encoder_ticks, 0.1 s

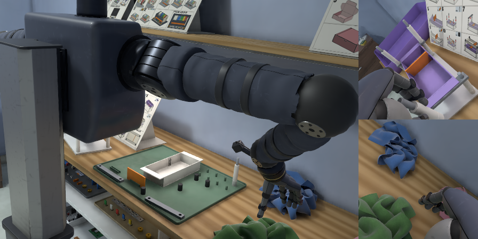R joints 54 95 -99 129 13 -42 87, 359 -403 152, 0 0 -100, 98 -19 0, 96, tips 15 -12 123, 21 106 124, 4 106 125, -13 107 122, -28 104 102. L joints -10 84 -15 134 30 -92 115, 362 441 216, 2 5 -100, -44 -89 -5, 9, tips 15 -35 124, 24 -59 125, 6 -59 125, -10 -43 56, -22 -42 51. Torso joints 830. Base. Camera -451 -694 653, 74 60 -31, 65 -76 8
2664,3128,926,3517,2199,1571,3041,96,15,-12,123,21,106,124,4,106,125,-13,107,122,-28,104,102,1930,3002,1872,3577,2390,996,3355,9,15,-35,124,24,-59,125,6,-59,125,-10,-43,56,-22,-42,51,830,0,0,2048

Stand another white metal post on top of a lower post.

2664,3128,925,3516,2200,1572,3040,96,15,-12,123,21,106,124,4,106,125,-13,107,122,-28,104,102,1932,3177,1796,3551,2485,1105,3514,0,16,-51,118,22,-50,122,6,-51,121,-10,-43,56,-21,-41,51,829,0,0,2048
